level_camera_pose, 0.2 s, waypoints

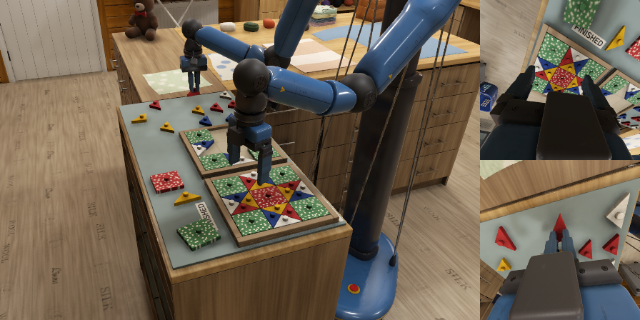R -165 664 1555, -1 100 1, 96 1 29, 12. L 28 558 842, 0 100 0, -63 0 78, 94. Base. Camera 1610, 1 54 84, 100 -2 0
R459666639499600501596501529012 L507639460500600500437500578094 B500500500

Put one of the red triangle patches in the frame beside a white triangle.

R461665627499600500586501552000
